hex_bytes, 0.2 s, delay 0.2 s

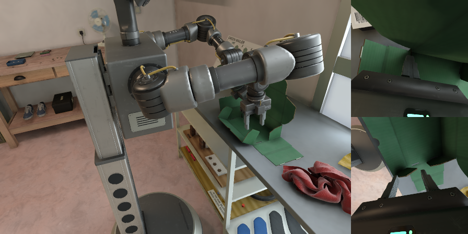R 298 545 780, 9 100 3, 97 -9 23, 59. L 333 576 1018, 47 87 16, 32 0 -95, 0. Base. Camera 654, -4 53 85, 100 7 0

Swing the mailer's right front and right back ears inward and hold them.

8148B381C800800800775800800800800800800FFF800800800
